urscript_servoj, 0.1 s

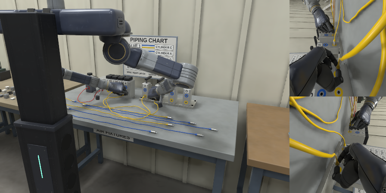R joints 68 67 -113 78 -41 15 40, 587 -279 887, 76 -11 -64, 15 99 0, 3, tips 17 34 107, 18 57 108, 7 45 63, -10 43 56, -21 42 51. L joints 22 58 -98 57 -26 17 30, 629 -42 886, 73 -28 -63, 20 96 -20, 2, tips 18 -34 106, 18 -58 108, 7 -45 64, -10 -43 56, -22 -41 51. Torso joints 647. Base. Camera -701 -522 1366, 92 23 -33, 24 -97 0
servoj([1.1810, 1.1734, -1.9778, 1.3544, -0.7105, 0.2679, 0.6975]) # right
rq_move(248) # right
set_thumb([0.017, 0.034, 0.107]) # right
set_index([0.018, 0.057, 0.108]) # right
set_middle([0.007, 0.045, 0.063]) # right
set_ring([-0.010, 0.043, 0.056]) # right
set_little([-0.021, 0.042, 0.051]) # right
servoj([0.3906, 1.0206, -1.7076, 0.9936, -0.4502, 0.2968, 0.5309]) # left
rq_move(249) # left
set_thumb([0.018, -0.034, 0.106]) # left
set_index([0.018, -0.058, 0.108]) # left
set_middle([0.007, -0.045, 0.064]) # left
set_ring([-0.010, -0.043, 0.056]) # left
set_little([-0.022, -0.041, 0.051]) # left
set_torso([0.647])
set_base([0.000, 0.000, 0.0000])

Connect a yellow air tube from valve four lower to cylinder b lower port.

servoj([1.1716, 1.1722, -1.9676, 1.3390, -0.7086, 0.2821, 0.6924]) # right
rq_move(255) # right
set_thumb([0.018, 0.038, 0.104]) # right
set_index([0.019, 0.052, 0.106]) # right
set_little([-0.022, 0.042, 0.051]) # right
servoj([0.3796, 1.0236, -1.6988, 0.9737, -0.4474, 0.3077, 0.5299]) # left
rq_move(255) # left
set_thumb([0.018, -0.039, 0.104]) # left
set_index([0.019, -0.053, 0.106]) # left
set_middle([0.007, -0.045, 0.063]) # left
set_little([-0.021, -0.042, 0.051]) # left
